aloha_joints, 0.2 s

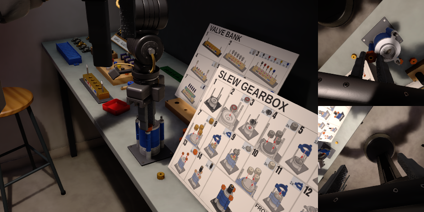R joints 141 6 -96 110 -68 47 -145, 367 -19 444, 0 0 -100, -25 -97 0, 110. L joints 101 50 -116 125 -71 -5 128, 416 326 121, 0 0 -100, 57 82 0, 24. Torso joints 783. Camera 385 -447 567, 7 89 -46, 100 -9 -1
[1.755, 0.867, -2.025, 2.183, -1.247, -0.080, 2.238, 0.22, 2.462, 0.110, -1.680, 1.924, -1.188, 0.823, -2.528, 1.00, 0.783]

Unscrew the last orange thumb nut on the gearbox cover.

[1.760, 0.867, -2.034, 2.181, -1.240, -0.079, 2.412, 0.36, 2.463, 0.108, -1.681, 1.922, -1.188, 0.823, -2.530, 1.00, 0.783]
